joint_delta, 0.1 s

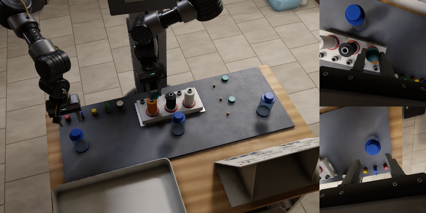R joints 108 37 -126 82 -67 17 -52, 587 -377 209, 0 0 -100, 11 -99 0, 59. L joints 101 -12 -112 95 -73 -9 25, 497 -43 181, 34 5 -94, 15 -99 0, 31. Torso joints 855. Base. Camera 1305 -131 1200, -59 8 -81, 16 99 -3

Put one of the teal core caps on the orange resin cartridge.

R500498500499500500501500 L487476492511501474512469
